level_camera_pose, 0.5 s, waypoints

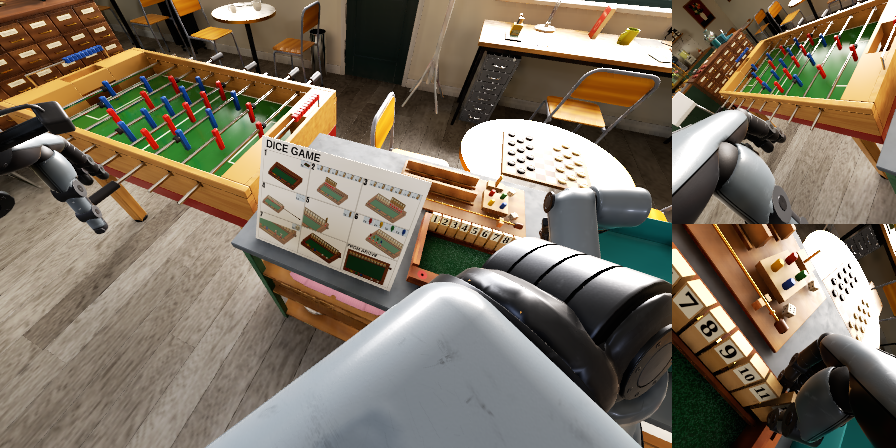R 563 551 316, 19 92 -36, 31 29 91, 13, tips 17 31 124, 25 61 124, 6 61 124, -14 43 56. L -363 270 244, 0 100 0, 56 0 -83, 96, tips 17 13 122, 29 -106 123, 6 -107 125, -18 -107 121. Base. Head -34 54. Camera 624, 0 81 59, 100 0 0
R641638329519592464531529591013t500500500i500500500m500500500r500500500 L409567311500600500556500417096t500500500i500500500m500500500r500500500 B500500500 E500500

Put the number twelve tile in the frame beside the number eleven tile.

R642633330519592465530529591034t500491500i501512501m500509500r500497509
